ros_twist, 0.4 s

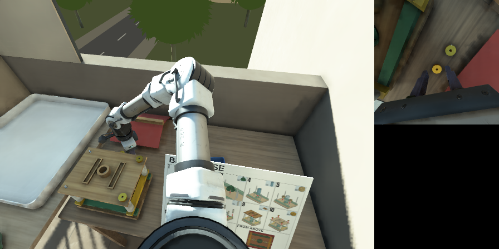R 679 302 41, 0 1 -100, 78 63 1, 42. Base. Camera 249 7 712, 68 6 -73, 9 -100 0

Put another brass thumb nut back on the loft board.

twist: {linear: {x: -0.001, y: 0.002, z: -0.053}, angular: {x: 0.00, y: 0.00, z: 0.00}}
gripper: {position: 0.042}
cmd_vel: {linear: {x: 0.000, y: 0.000}, angular: {z: 0.000}}
